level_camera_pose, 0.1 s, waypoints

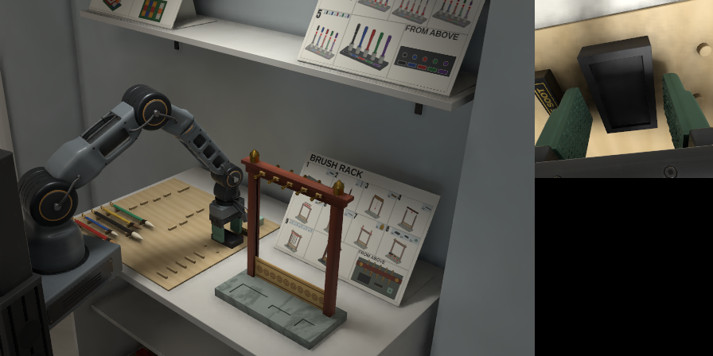R -97 950 1610, 0 100 0, -65 0 -76, 62. Base. Camera 986, 1 43 90, 100 -2 0
R476738653500600500435500424062 B500500500

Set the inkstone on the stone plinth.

R476740653
